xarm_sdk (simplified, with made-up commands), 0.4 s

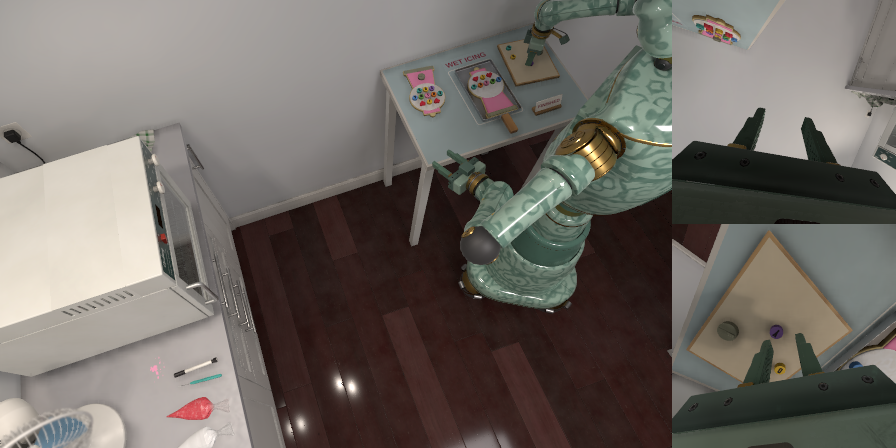R 429 -356 47, 1 1 -100, -36 93 1, 32. L 365 278 172, 97 -13 -19, 13 99 0, 52. Base. Camera 0 1020 1428, 34 -26 -91, -73 -68 -8
right.set_servo_cartesian([429.3, -356.2, 47.3, 179.6, 0.6, -158.9])
right.set_gripper_position(251)
left.set_servo_cartesian([365.0, 278.1, 171.6, 179.5, 78.8, 172.1])
left.set_gripper_position(401)
base.move(0.0, 0.0, 0.0)

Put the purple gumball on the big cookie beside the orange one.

right.set_servo_cartesian([420.1, -371.0, 43.4, 179.8, 0.5, -158.8])
left.set_servo_cartesian([365.0, 278.4, 171.4, 179.7, 78.8, 172.3])
base.move(0.1, 0.0, 0.0)
